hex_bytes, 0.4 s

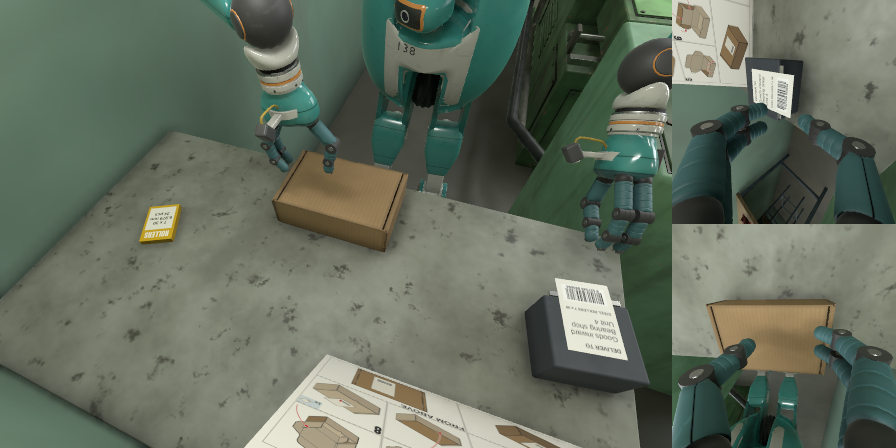R -72 406 422, 11 99 -5, -94 12 33, 65, tips 0 -41 146, 12 41 147, -12 42 147. L 377 435 273, -14 74 -65, 15 67 73, 33, tips 0 24 145, 12 -26 146, -12 -27 146. Base. Camera 1378, -4 81 58, 100 5 0

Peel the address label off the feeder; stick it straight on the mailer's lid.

7F08107E682A7E880291D8008018018007E98008007DB8007F67908E681480880FBFA80086181D8007D88138007D8814800800800
